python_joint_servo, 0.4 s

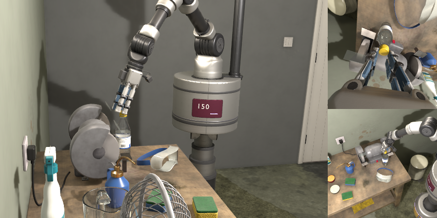R joints 33 43 92 -21 29 49, 507 -363 226, 15 -31 -94, 90 43 0, 28. Torso joints 218. Camera 2043 -126 622, -97 -4 -25, -5 100 3
arm.servo_j([0.575, 0.754, 1.610, -0.372, 0.508, 0.853])
arm.gripper.move(0.028)
torso.move(0.218)

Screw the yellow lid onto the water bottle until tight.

arm.servo_j([0.512, 0.891, 1.385, -0.477, 0.849, 1.686])
arm.gripper.move(0.019)
